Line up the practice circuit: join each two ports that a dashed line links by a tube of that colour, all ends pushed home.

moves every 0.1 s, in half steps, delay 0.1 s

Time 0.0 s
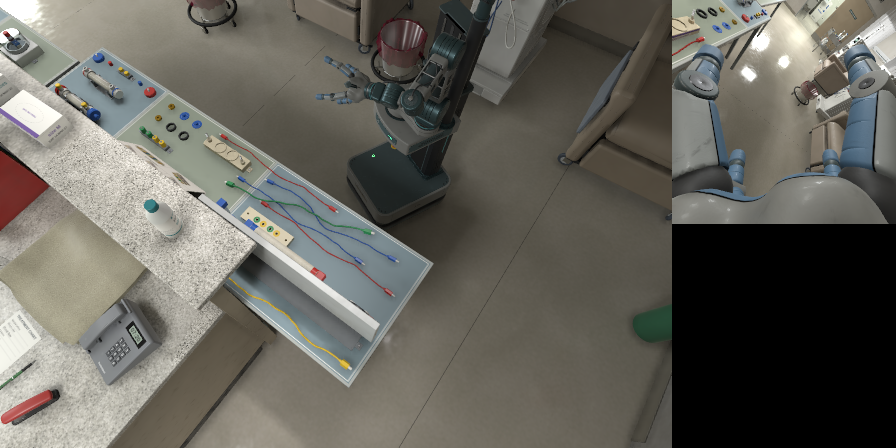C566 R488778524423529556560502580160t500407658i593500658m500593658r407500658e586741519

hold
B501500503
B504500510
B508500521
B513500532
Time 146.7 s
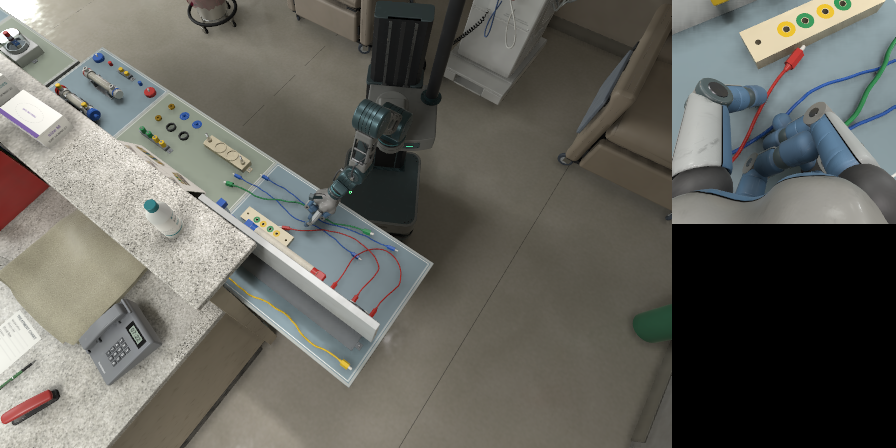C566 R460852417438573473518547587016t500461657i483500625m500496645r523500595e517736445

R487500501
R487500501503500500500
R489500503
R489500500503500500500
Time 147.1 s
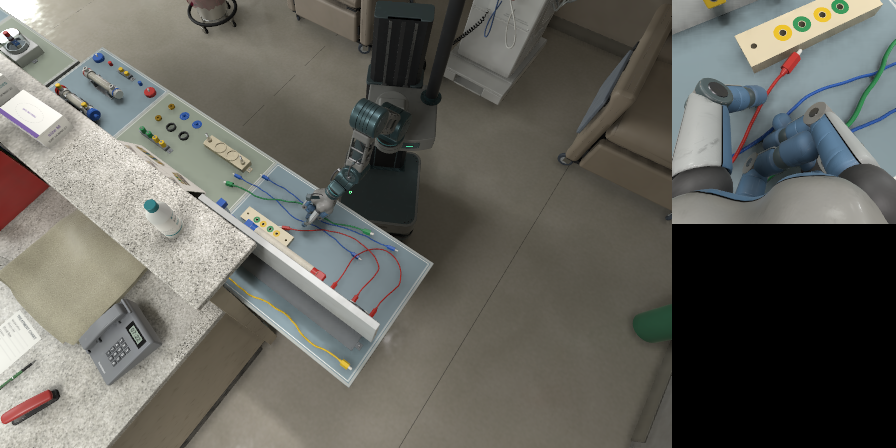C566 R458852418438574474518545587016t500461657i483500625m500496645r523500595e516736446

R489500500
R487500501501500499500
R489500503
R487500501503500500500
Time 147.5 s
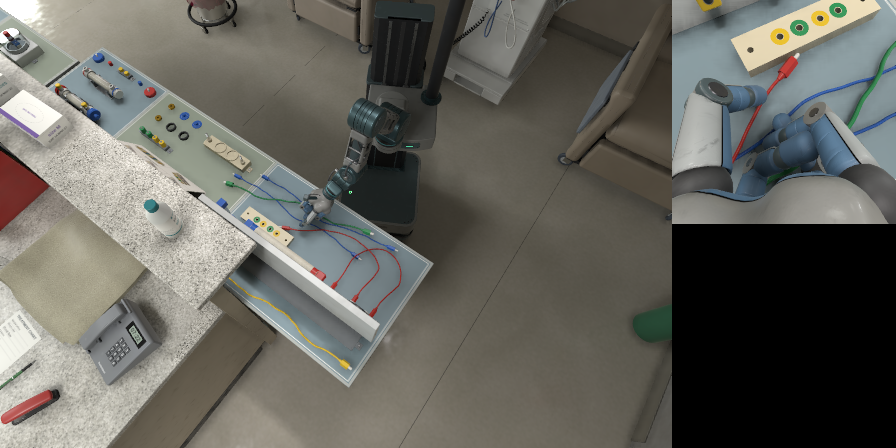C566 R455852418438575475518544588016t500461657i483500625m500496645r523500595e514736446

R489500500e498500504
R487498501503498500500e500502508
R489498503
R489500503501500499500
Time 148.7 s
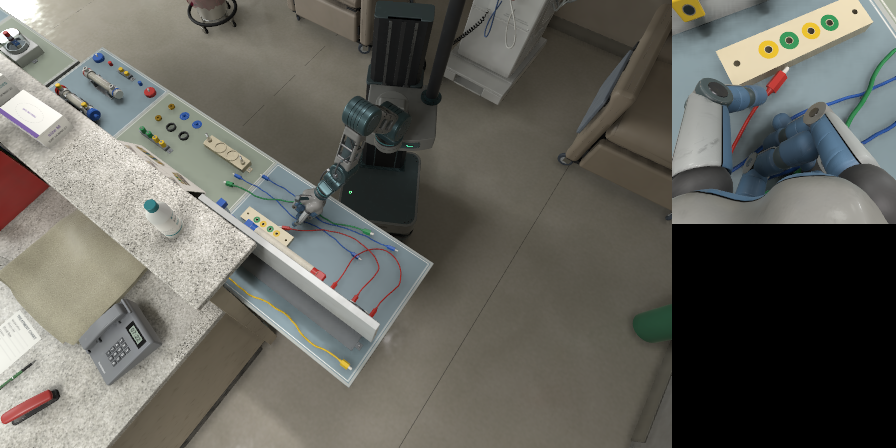C566 R448853419439576478518540590016t500461657i483500625m500496645r523500595e510737448

R489500500
R489500500503500500500
R489500503
R487498501503500500500
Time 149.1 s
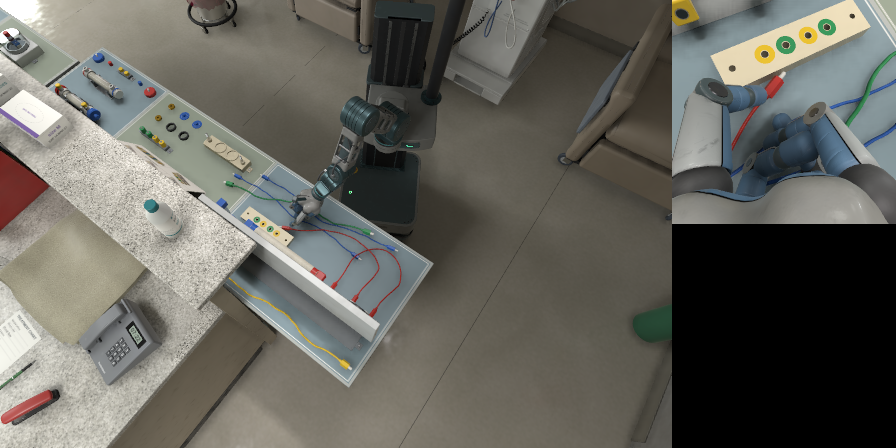C566 R446853419439577480518538591016t500461657i483500625m500496645r523500595e509737448

R487498501
R487500501501500499500
R489502503501500499500
R489500500
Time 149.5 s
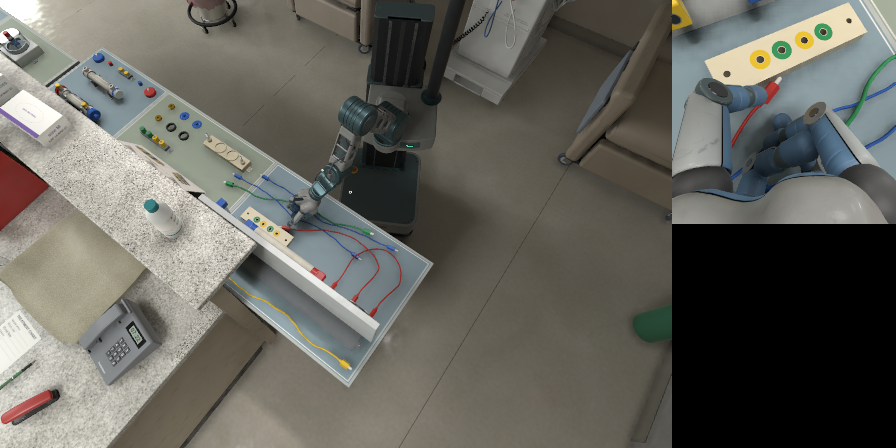C566 R443853419439577481518537591016t500461657i483500625m500496645r523500595e507737449

R489500500503498500500
R487500501
R489504503
R493508501
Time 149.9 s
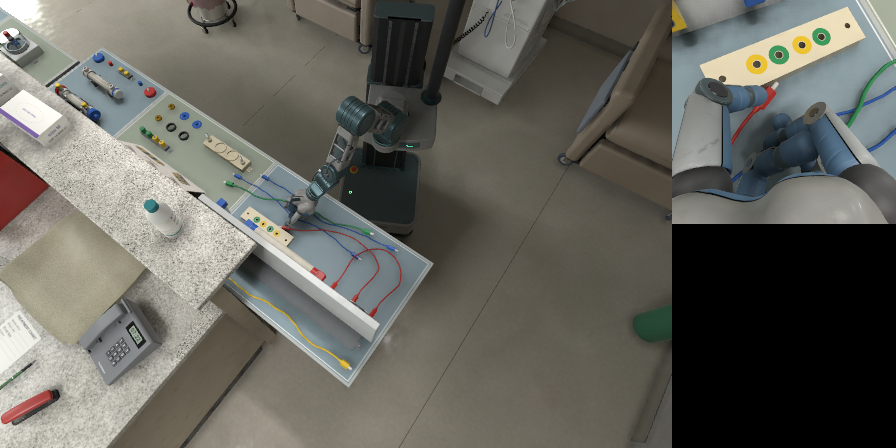C566 R440853419439577481518536592016t500461657i483500625m500496645r523500595e505738449

R497510500501500499500
R497510500
R496510501
R496510501501500501500
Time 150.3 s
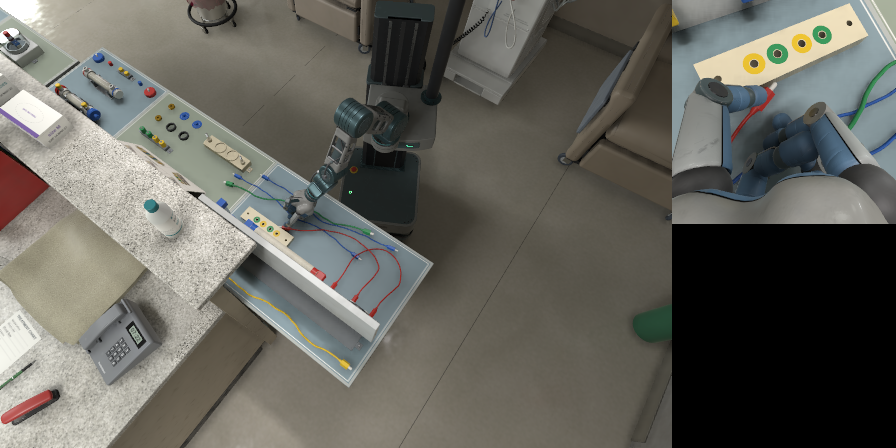C566 R439855419440578482518535592016t500461657i483500625m500496645r523500595e504739448

R494512500
R496510498
R497508500
hold
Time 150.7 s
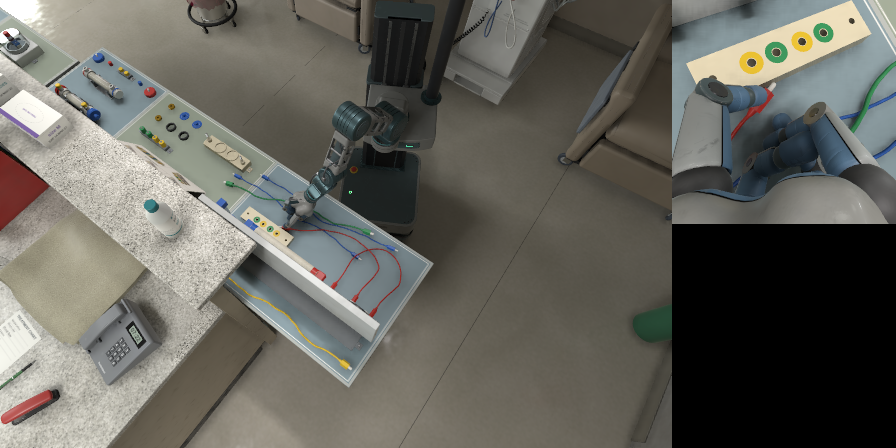C566 R438857419439578482518534592016t500461657i483500625m500496645r523500595e502741447

R500504500
R500506500
R500506500
R500504500
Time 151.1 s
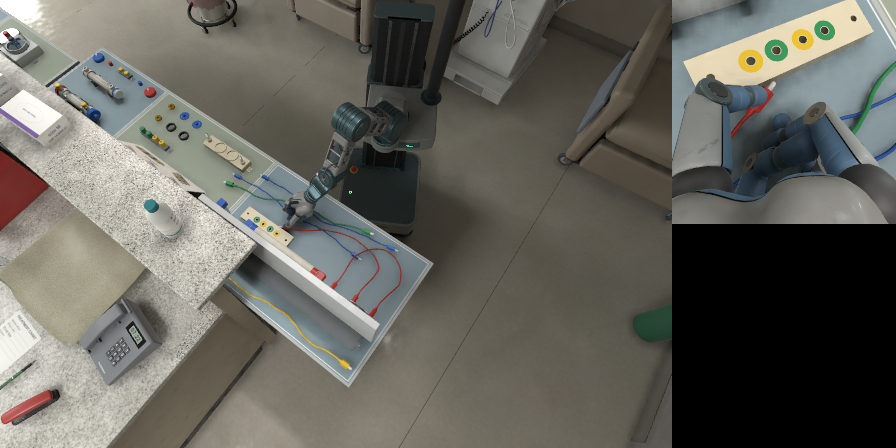C566 R438858419439578482518534592016t500461657i483500625m500496645r523500595e502742447

R500504500
R500504500
R500504500
R501504501
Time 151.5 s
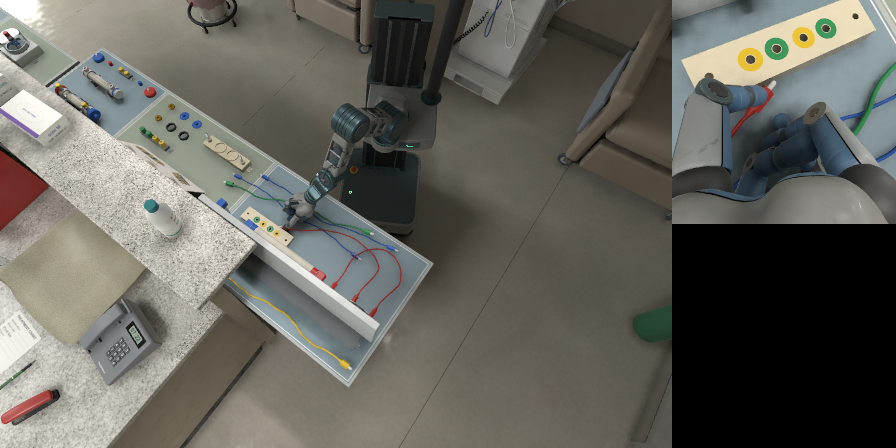C566 R438859419439578482518535592016t500461657i483500625m500496645r523500595e501743446

R501506501
R500506500
hold
R500500500t500502501
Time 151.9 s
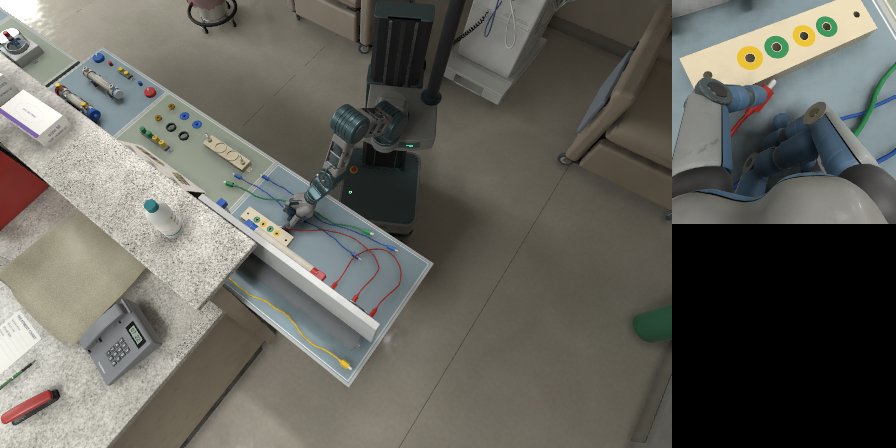C566 R438860419439577482517535592016t500461657i483500625m500496645r523500595e501743446

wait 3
Rt500501499
Rt500500498
hold
R503502500503502497500t500500498
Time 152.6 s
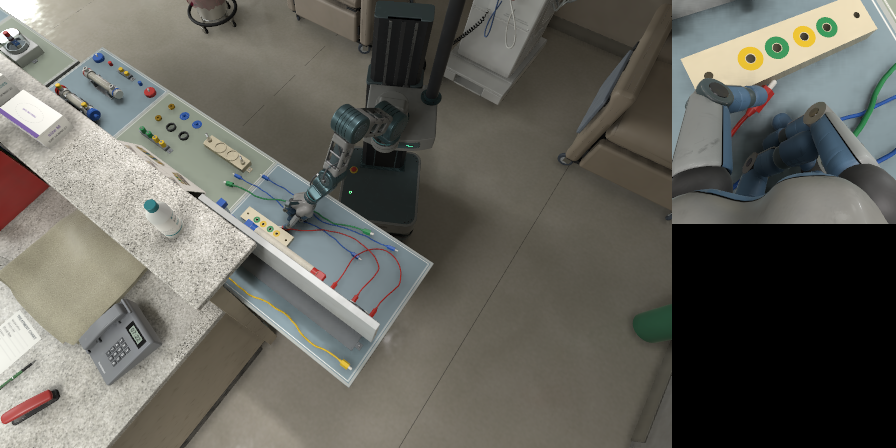C566 R438859419439577482517535592015t500461657i483500625m500496645r523500595e501743446

R510500499t500500499
R518500496t500501500
R527500494t500501502
R533500494t500501503
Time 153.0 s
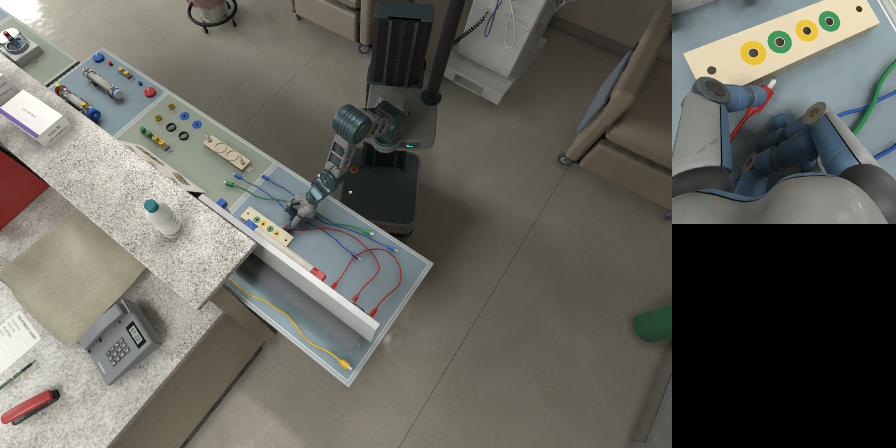C566 R441860419440578483519534592016t500461656i483500625m500496645r523500595e503743445

R533500494t500501504
R530502494
R524504494t500502501
R516504496t500503497
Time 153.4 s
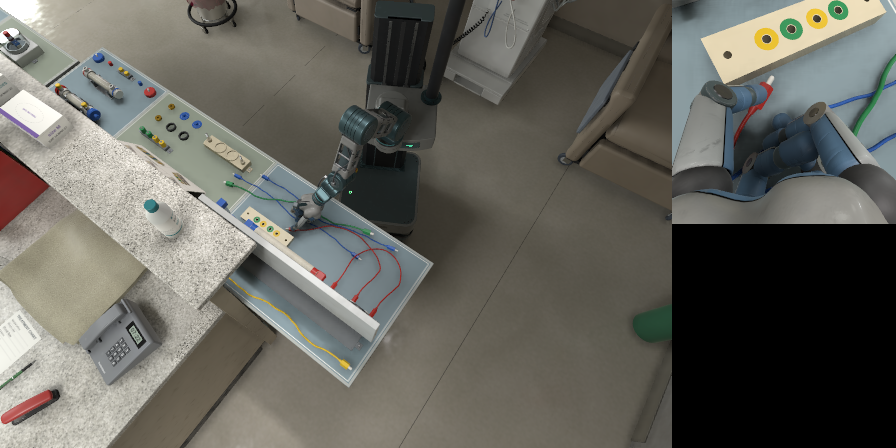C566 R447859418440578483519534592016t500460661i483500625m500496645r523500595e507742444

R510500499t500503494
R504490499t500500494
R506478500500498500500t500500493
R516472499496500501500t500499499
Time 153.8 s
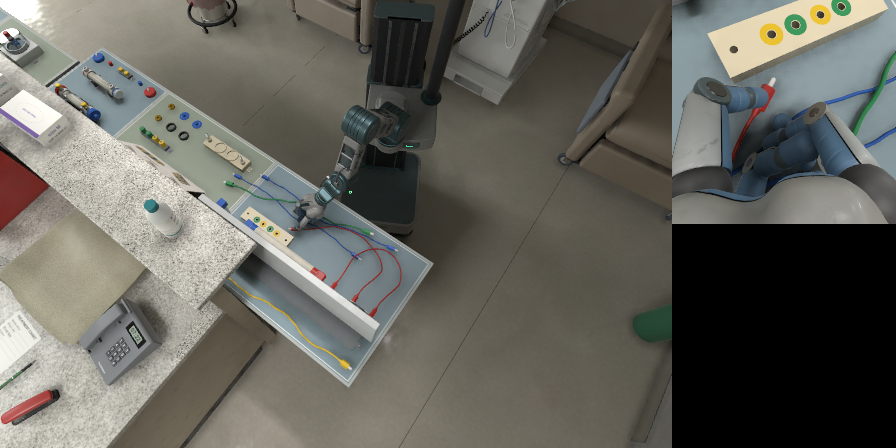C566 R449858417440578483519534592014t500462655i483500625m500496645r523500595e510741443

R528476501490500501500t500499503
R541484500486500502500t500499505
R544490503484500504500
R540492501487500504500
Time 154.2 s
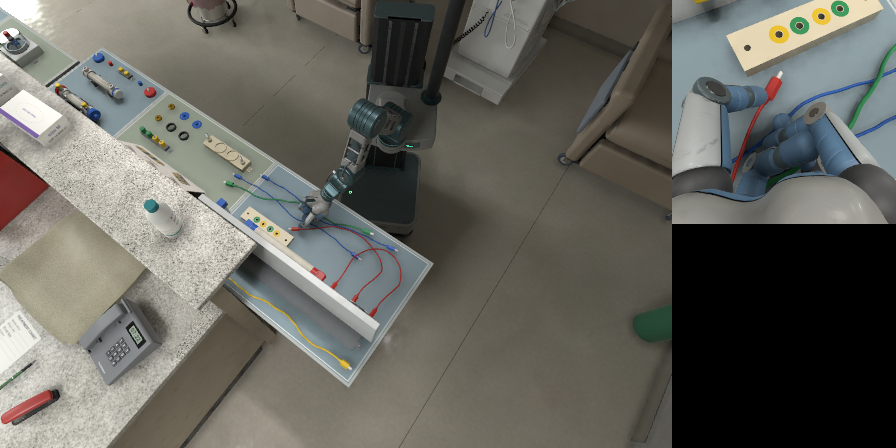C566 R456853417439576477518541589016t500461657i483500625m500496645r523500595e514737446

R531496501490500501500e525498506
R514498500
hold
hold
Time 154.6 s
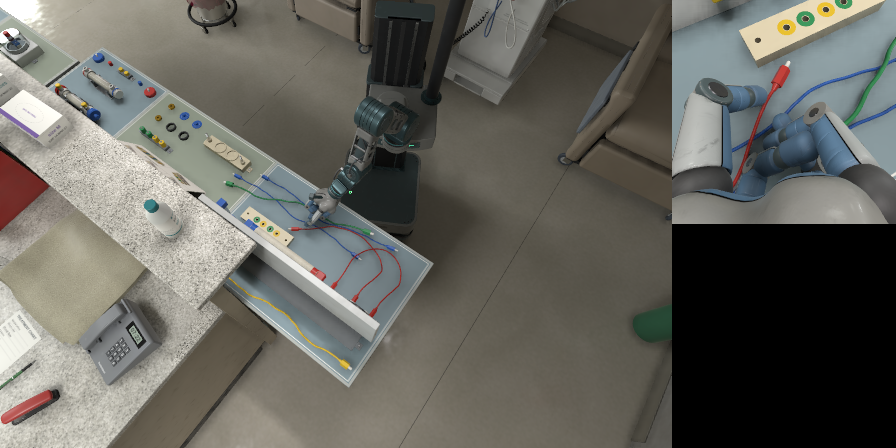C566 R461852417438574473517547587016t500461657i483500625m500496645r523500595e519736447

hold
hold
R497500500
R492502500500498500500
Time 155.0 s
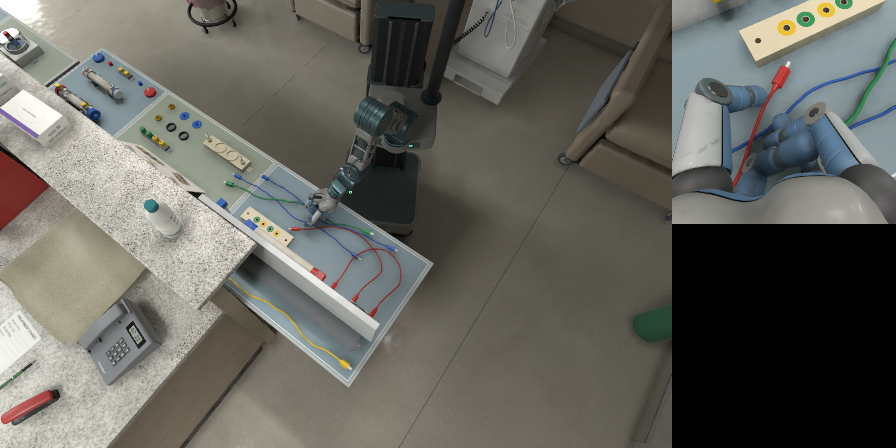C566 R461852417438574473517546587016t500461657i483500625m500496645r523500595e519736447

R490504498500496500500
R489504497500496500500
R489502497499496501500
R487502498499496501500
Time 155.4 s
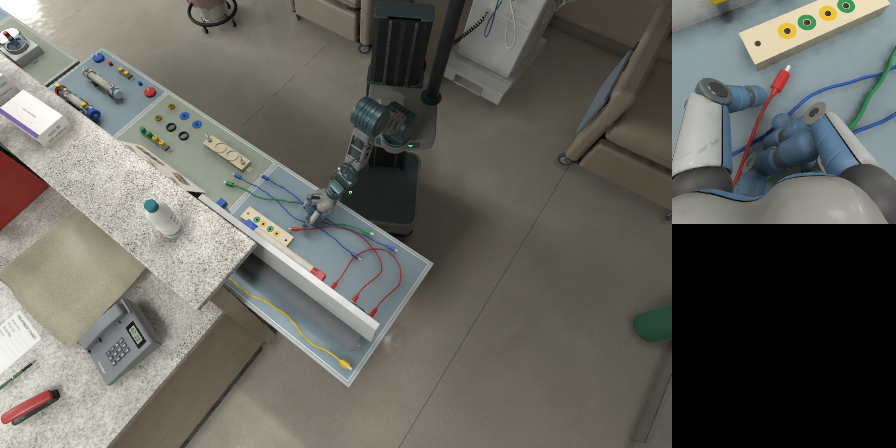C566 R458853417439574471515546587016t500461657i483500625m500496645r523500595e517737447

R489504500500494500500
R487504498e490504510
R487502498500496500500
R490502495500496500500
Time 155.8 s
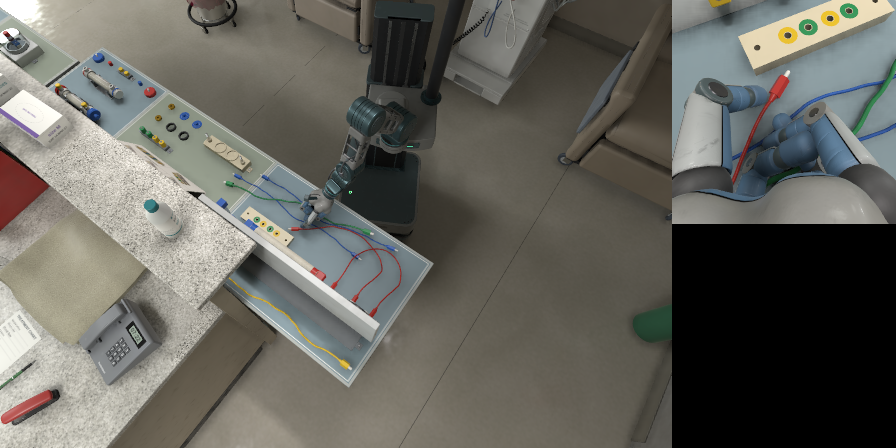C566 R456854417440574470513547588016t500461657i483500625m500496645r523500595e514738448

R489502497500496500500
R487504498500496500500
R490502498499496501500
R490504498499496501500
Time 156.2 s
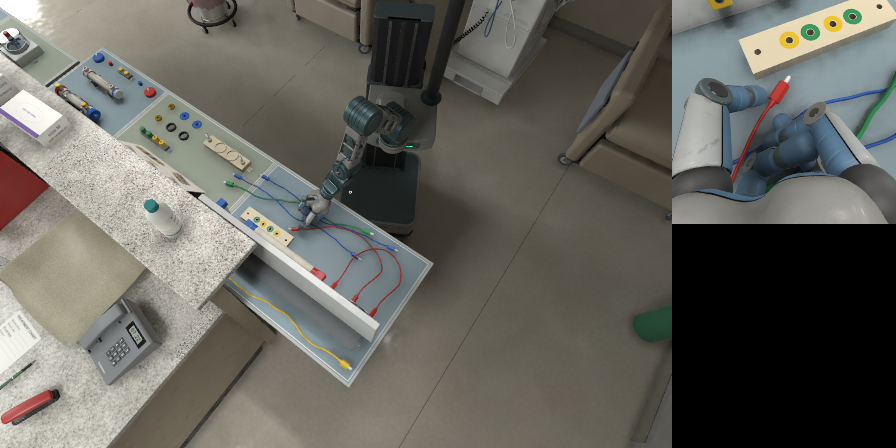C566 R454854416440573468510547588016t500461657i483500625m500496645r523500595e511738449

R489504500500496500500
R487504498500496500500
R489502497500496500500
R489502497500496500500
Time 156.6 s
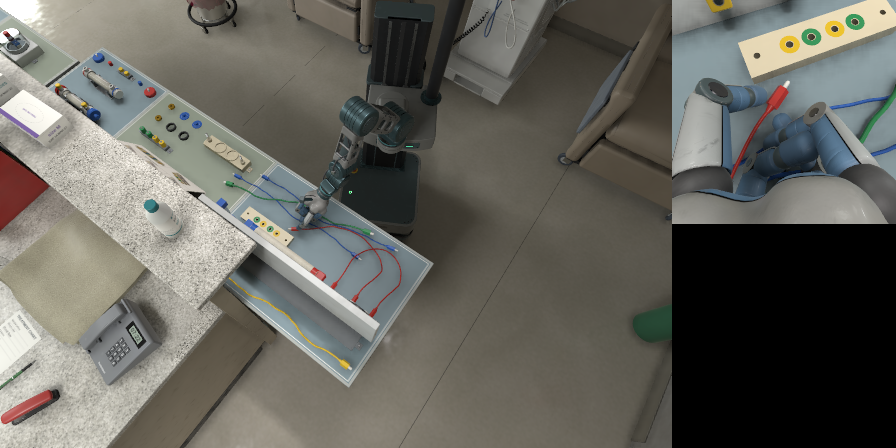C566 R451855415441573466507547588016t500461657i483500625m500496645r523500595e508739450

R490504498500496500500
R493508498
R493510498500498500500
R494512497500496500500
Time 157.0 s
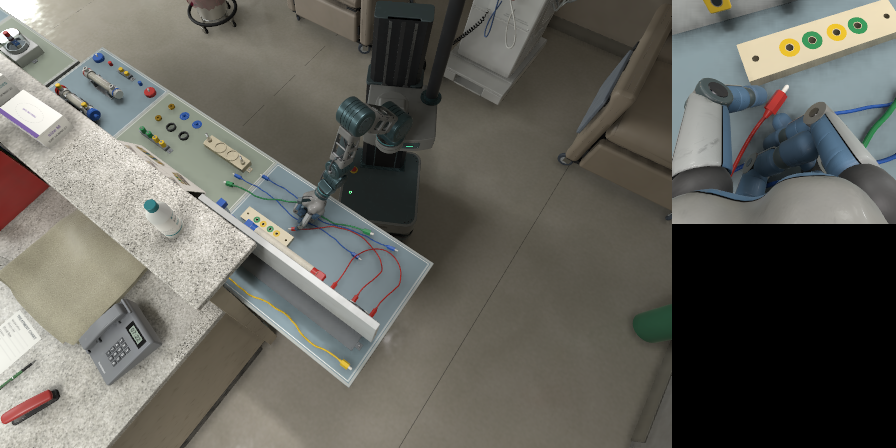C566 R449856415442573465505547588016t500461657i483500625m500496645r523500595e505740450

R494512500
R494510500500498500500
R493508498500498500500
R493510498
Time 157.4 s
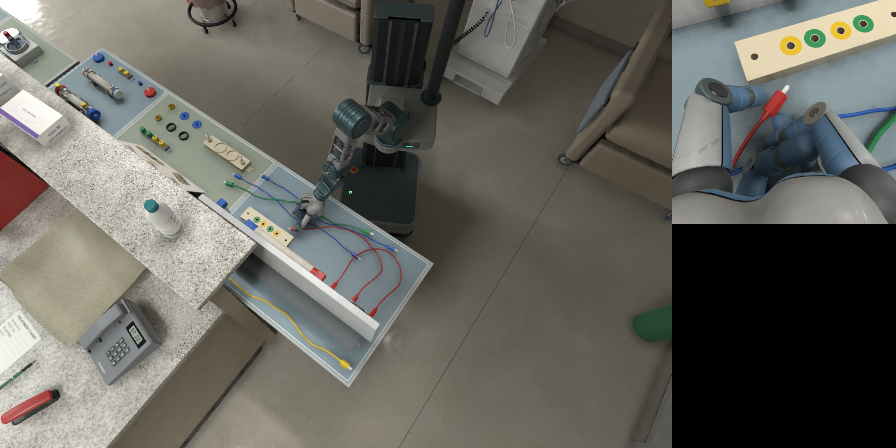C566 R448859415442573464503547588016t500461657i483500625m500496645r523500595e503741450

R494508500500498500500
R500506500
R500504500
R500506500
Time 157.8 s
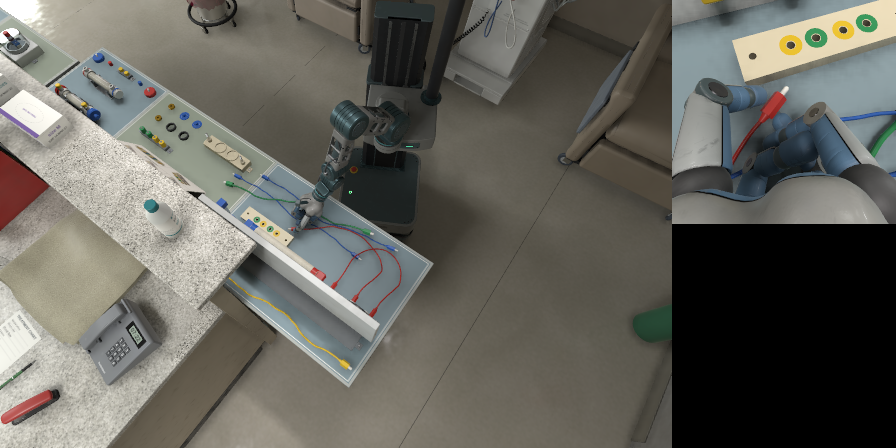C566 R447860414443573463503547588016t500461657i483500625m500496645r523500595e501743449

R500506500
hold
R500504500
R500504500
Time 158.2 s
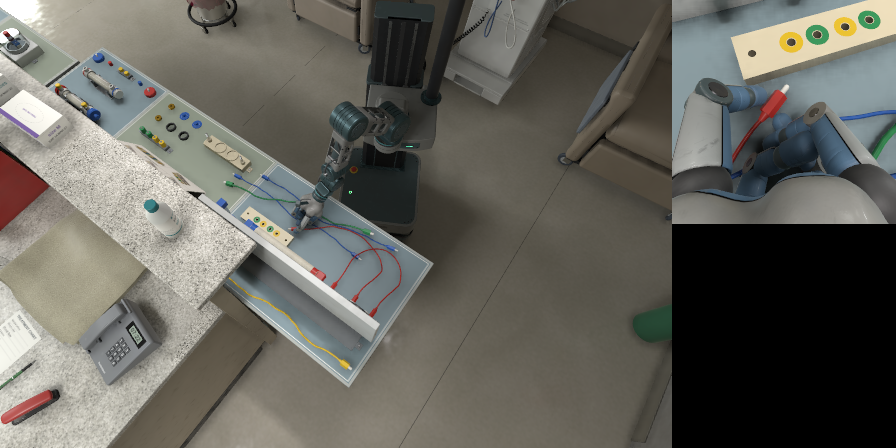C566 R447861414443573463503547588016t500461657i483500625m500496645r523500595e500744449

R500504500
R500506500
R500500500
hold
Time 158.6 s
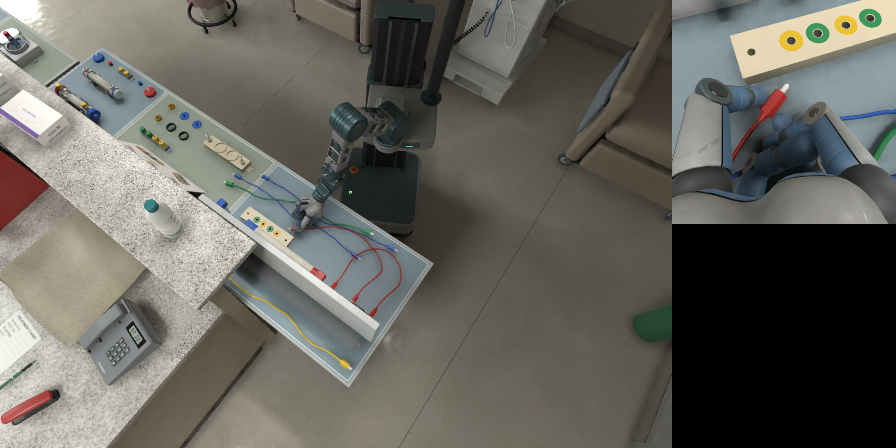C566 R447862414443573463503547588015t500461657i483500624m500495644r523500595e500744449

hold
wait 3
Rt500516501
Rt500512504
Rt500512503
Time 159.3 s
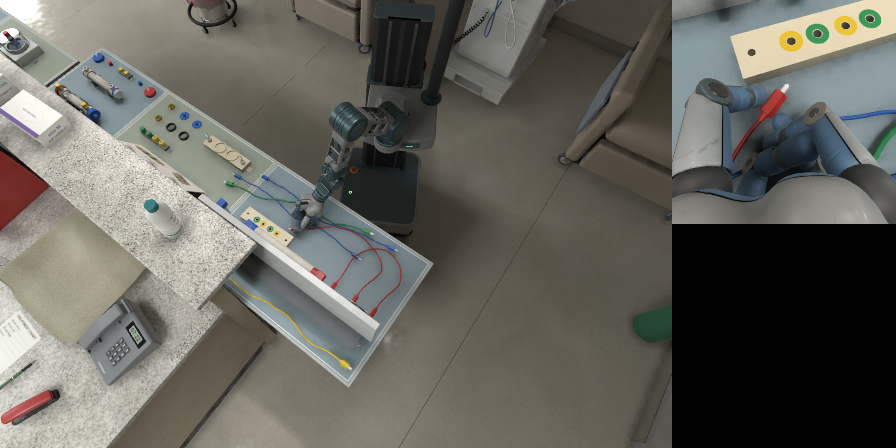C566 R447862414443573463503547588012t500464658i483500624m500495644r523500595e500744449

Rt500512502
Rt500512502m500491493
Rt500514501m500488489
Rt500518497m500485486
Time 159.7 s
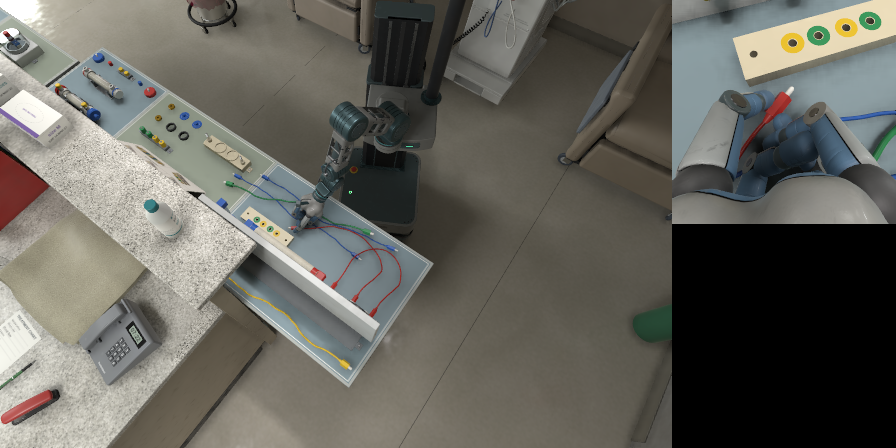C566 R448861414443573462502547588005t500472664i483500625m500496645r523500595e500744449

Rm500485485
hold
hold
R500494503
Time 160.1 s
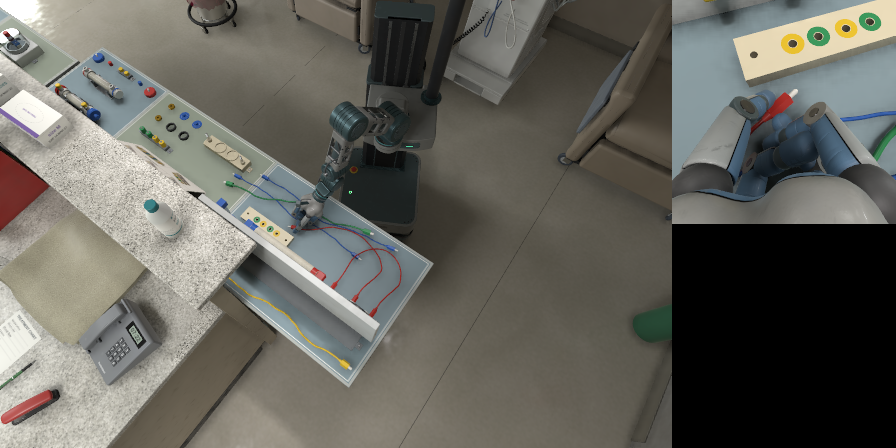C566 R447861414442573462502547588003t500473666i483500624m500495644r523500595e500744449

R500480503
R503460497500498500500
R509444489501494501500
R521436475504484502500
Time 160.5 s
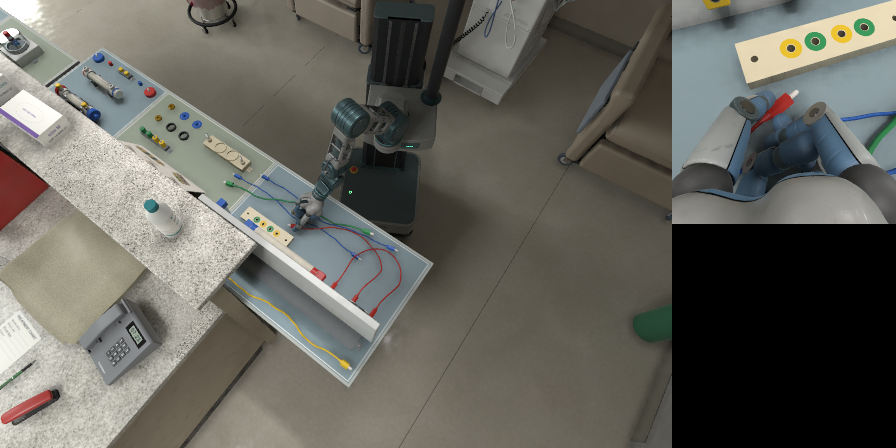C566 R448857414443573462502547588003t500473666i483500624m500495644r523500595e502740451

R532436461506472500500
R541440453507466502500
R542444449507464502500
R545448446508464500500
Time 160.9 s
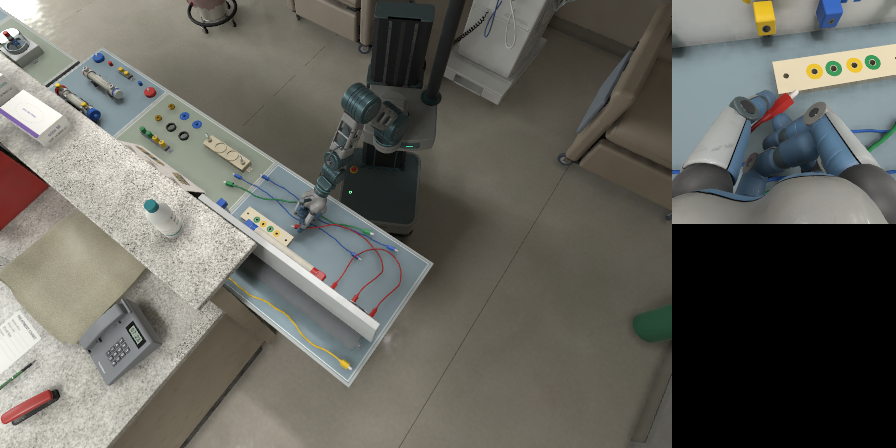C566 R454844407449574456486544589003t500473666i483500624m500495644r523500595e511731457

R542448449508464500500
R542450449507462502500
R544450447507462502500
R544448447507464502500
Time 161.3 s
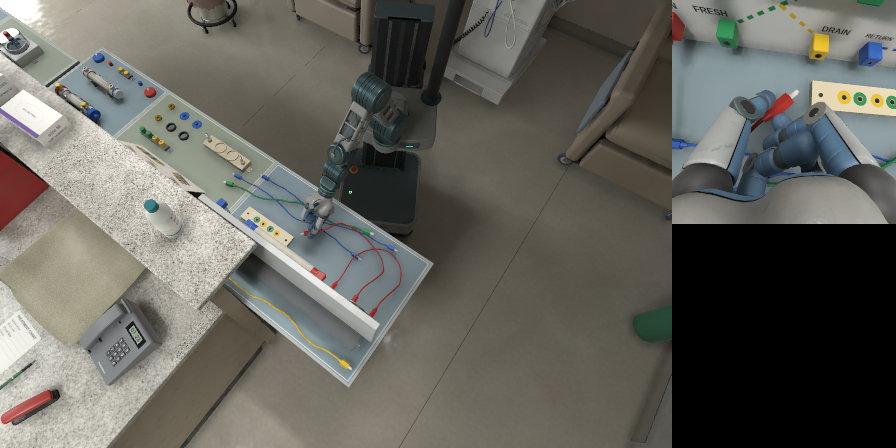C566 R464833396461576449463538585003t500473666i483500624m500495644r523500595e518726462

R544448447508464500500
R544448447508462500500
R541450447507462502500
R543448446506464500500
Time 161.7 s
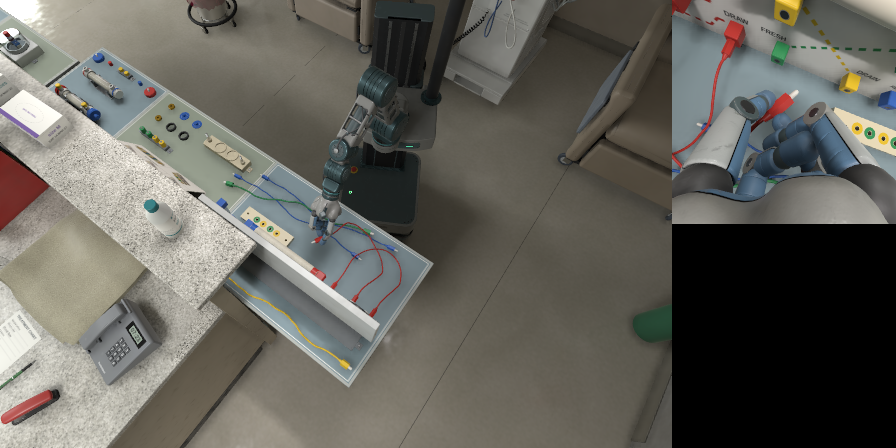C566 R473823385474579445441533574003t500473666i483500624m500495644r523500595e522724465

R544450445507464499500
R538452442508464500500
R531458437507464502500
R510472435504474502500
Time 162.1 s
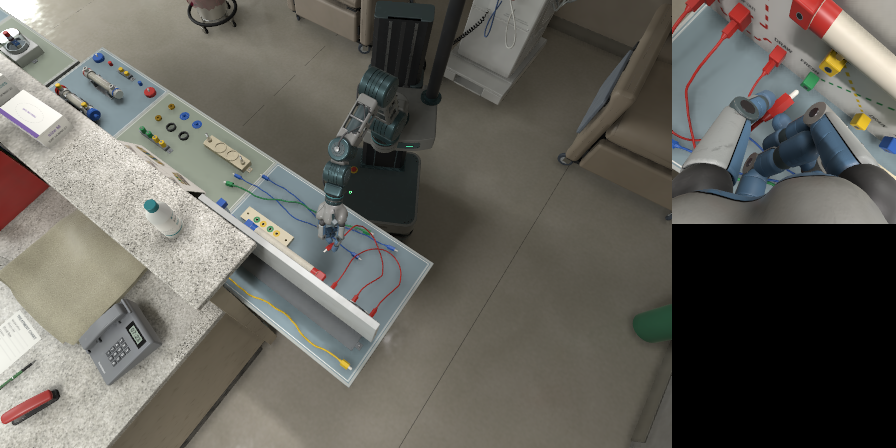C566 R483812374488582444423528558003t500473666i483500624m500495644r523500595e522724464

R490492437503484500500
R479504451501492499500
R481508468
R489504486
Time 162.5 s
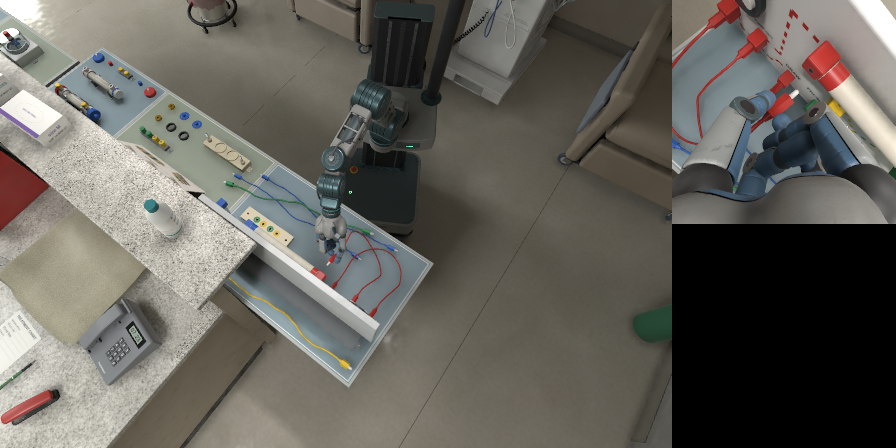C566 R483809361496584446416526547003t500473666i483500624m500495644r523500595e517728455

hold
hold
hold
R497498491497494506500
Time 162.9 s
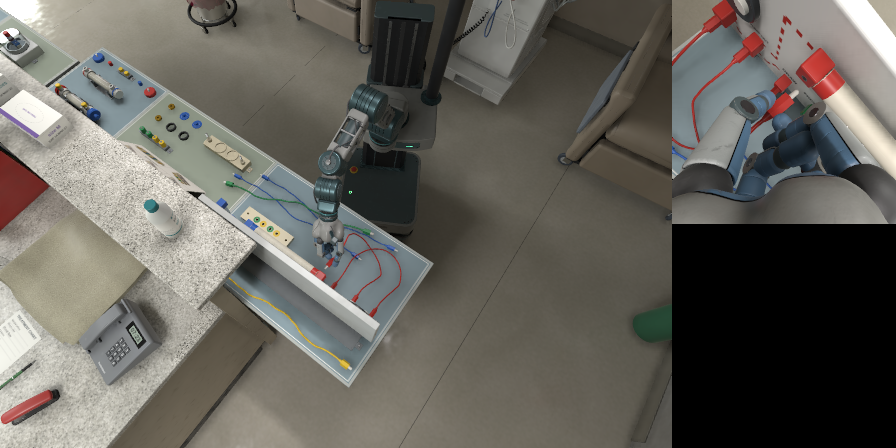C566 R481810359496584445416527547003t500473666i483500624m500495644r523500595e515730454

R493496481497490508500
R492496483498492507500
R490498487
R493500490
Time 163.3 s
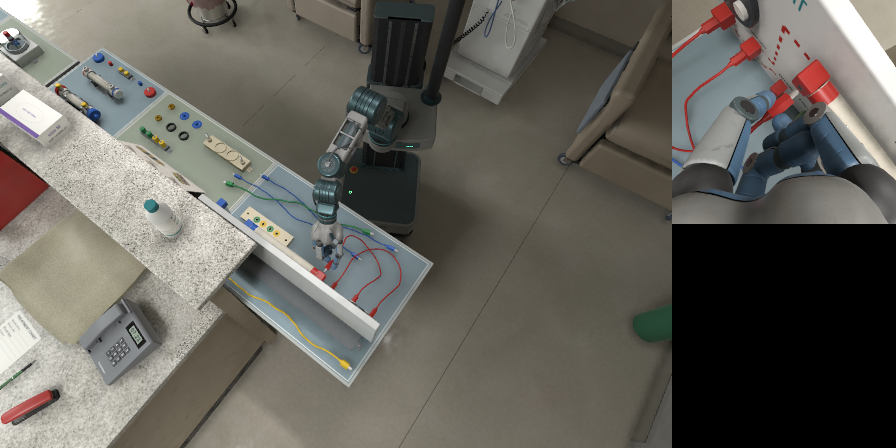C566 R480809356495583444413524542003t500473666i483500624m500495644r523500595e514730453

R495500491
hold
R499498499
hold
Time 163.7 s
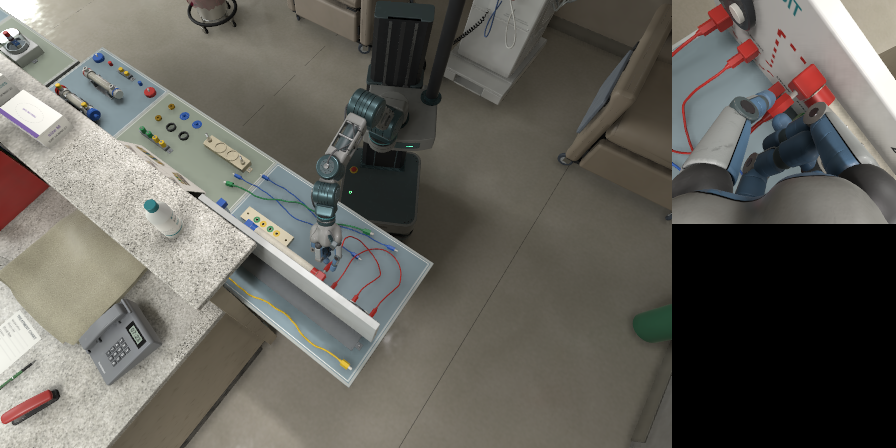C566 R479809355495583444413524542003t500473666i483500624m500495644r523500595e513731451

hold
R496500496
R495500494
R492500491
R490500493
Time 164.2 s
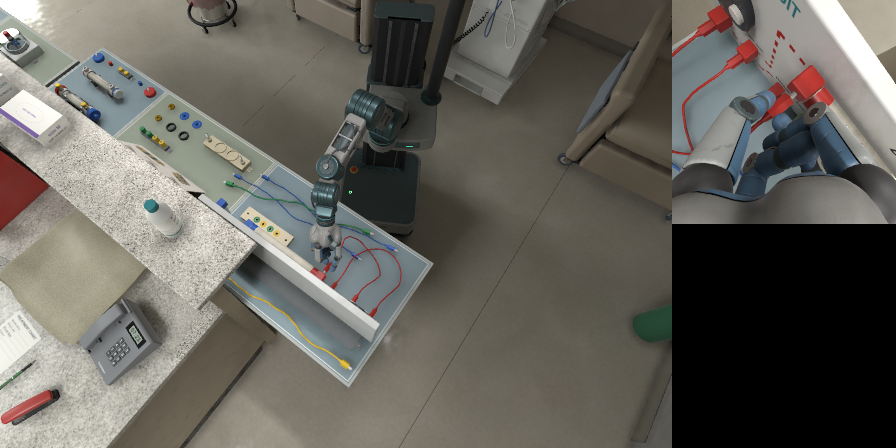C566 R479809355495583444412524542003t500473666i483500624m500495644r523500595e513732451

R492500494
hold
hold
hold
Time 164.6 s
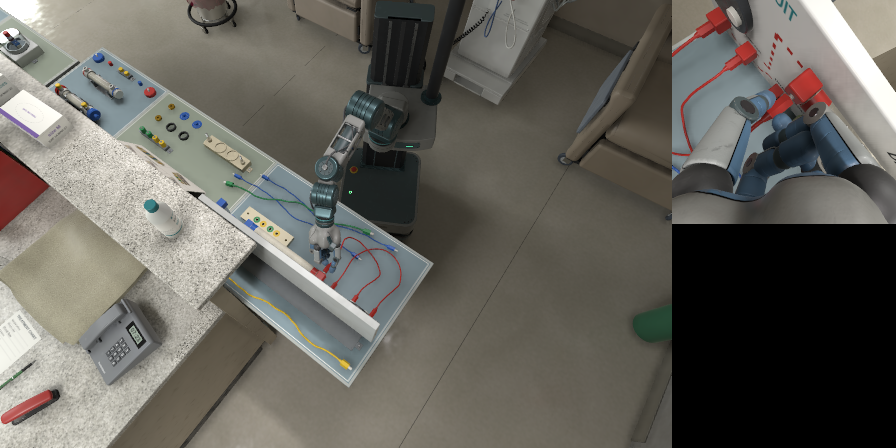C566 R478809354496583444412524542003t500473666i483500624m500495644r523500595e512733450

hold
Rt500488498m500518511
Rm500516509
Rt500488497m500518510
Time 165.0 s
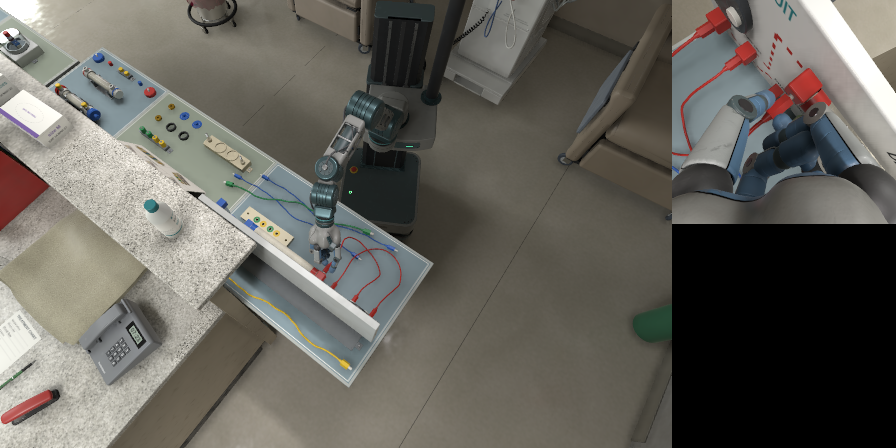C566 R478809353495583444412524542010t500470665i483500625m500499647r523500595e512733450

Rt500488496m500515507
Rt500491495m500515505
Rt500498496m500515504
Rt500503497m500510502
